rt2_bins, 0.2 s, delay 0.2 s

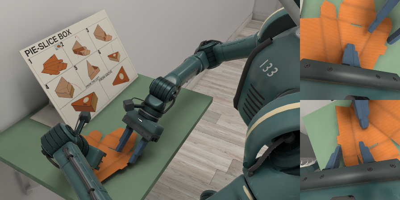R 422 35 30, 32 56 -76, 90 -43 6, 46. L 496 77 17, -6 -55 -83, -99 16 -3, 0. Base. Camera 171 562 635, 27 -77 -58, -94 -34 1

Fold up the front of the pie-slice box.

0 134 125 134 128 128 128 150 128 128 128 128 128 128 252 128 128 128
